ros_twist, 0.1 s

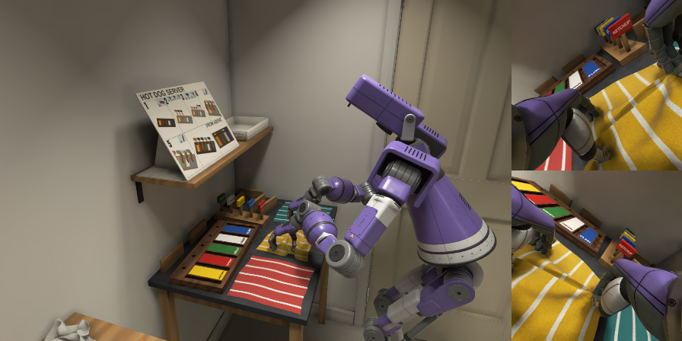R 495 27 46, 0 -1 -100, 98 20 0, 0, tips 18 48 120, 18 62 125, 4 56 126, -12 53 122. L 478 190 15, 0 0 -100, -98 -21 0, 60, tips 15 -9 124, 21 -85 125, 4 -83 125, -13 -85 122. Base. Camera -46 1255 792, 49 -80 -34, -86 -52 -2

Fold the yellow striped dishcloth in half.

right_twist: {linear: {x: 0.000, y: 0.000, z: 0.000}, angular: {x: 0.00, y: 0.00, z: 0.00}}
right_gripper: {position: 0.000}
right_thumb: {thumb_x: 0.000, thumb_y: 0.000, thumb_z: 0.000}
right_index: {index_x: 0.000, index_y: 0.000, index_z: 0.000}
right_middle: {middle_x: 0.000, middle_y: 0.000, middle_z: 0.000}
right_ring: {ring_x: 0.000, ring_y: 0.000, ring_z: 0.000}
left_twist: {linear: {x: -0.003, y: -0.002, z: 0.008}, angular: {x: 0.00, y: 0.00, z: 0.00}}
left_gripper: {position: 0.062}
left_thumb: {thumb_x: 0.000, thumb_y: 0.000, thumb_z: 0.000}
left_index: {index_x: 0.000, index_y: 0.000, index_z: 0.000}
left_middle: {middle_x: 0.010, middle_y: -0.002, middle_z: 0.001}
left_ring: {ring_x: 0.000, ring_y: 0.000, ring_z: 0.000}
cmd_vel: {linear: {x: 0.000, y: 0.000}, angular: {z: 0.00}}
